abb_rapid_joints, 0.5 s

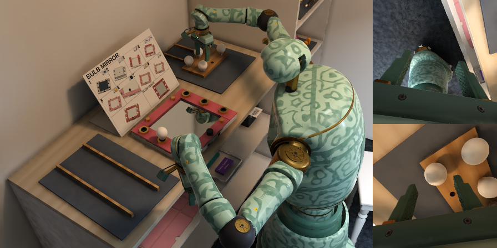R joints 130 66 -114 74 -115 110 -79, 557 -508 895, -1 1 -100, 77 -64 -1, 59. L joints 121 73 -87 127 147 -124 -52, 425 315 929, 1 0 -100, 49 -87 1, 72. Torso joints 171. Base. Camera 172 1141 2029, 21 -70 -68, -97 -24 -5
T_ROB_R: MoveAbsJ [130.4,65.8,-113.9,74.4,-115.3,110.4,-79.4], vmax, fine, tool0;
T_ROB_R: g_MoveTo 59.2;
T_ROB_L: MoveAbsJ [121.0,73.1,-86.8,127.3,146.5,-124.5,-51.6], vmax, fine, tool0;
T_ROB_L: g_MoveTo 72.0;
Set_torso [171.5];
Set_base [0.0,0.0,0.0];

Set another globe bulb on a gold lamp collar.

T_ROB_R: MoveAbsJ [125.1,66.8,-112.6,75.7,-113.9,104.2,-75.9], vmax, fine, tool0;
